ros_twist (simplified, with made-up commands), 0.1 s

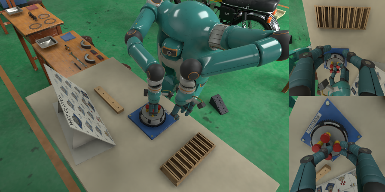R 441 197 104, 0 -1 -100, 69 72 0, 17, tips 0 -19 145, 12 16 146, -12 14 146. L 427 347 205, -1 1 -100, 100 -1 -1, 27, tips 0 23 145, 12 -22 146, -12 -22 146. Base. Camera 882 630 848, -46 -52 -72, -76 65 1

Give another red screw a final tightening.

right_twist: {linear: {x: 0.000, y: 0.000, z: 0.000}, angular: {x: 0.00, y: 0.00, z: 0.68}}
right_gripper: {position: 0.017}
right_thumb: {thumb_x: 0.000, thumb_y: 0.000, thumb_z: 0.000}
right_index: {index_x: 0.000, index_y: 0.000, index_z: 0.000}
right_middle: {middle_x: 0.000, middle_y: 0.000, middle_z: 0.000}
left_twist: {linear: {x: 0.000, y: 0.000, z: 0.000}, angular: {x: 0.00, y: 0.00, z: 0.00}}
left_gripper: {position: 0.028}
left_thumb: {thumb_x: 0.000, thumb_y: 0.000, thumb_z: 0.000}
left_index: {index_x: 0.000, index_y: 0.000, index_z: 0.000}
left_middle: {middle_x: 0.000, middle_y: 0.000, middle_z: 0.000}
cmd_vel: {linear: {x: 0.000, y: 0.000}, angular: {z: 0.00}}
